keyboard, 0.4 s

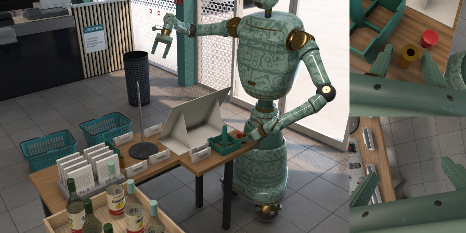R -119 632 2068, -37 88 -29, -61 0 79, 110. L 344 980 1633, -62 62 49, 62 -1 79, 50. Base. Camera 1772, -2 46 89, 100 3 0

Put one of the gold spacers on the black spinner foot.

L> x14
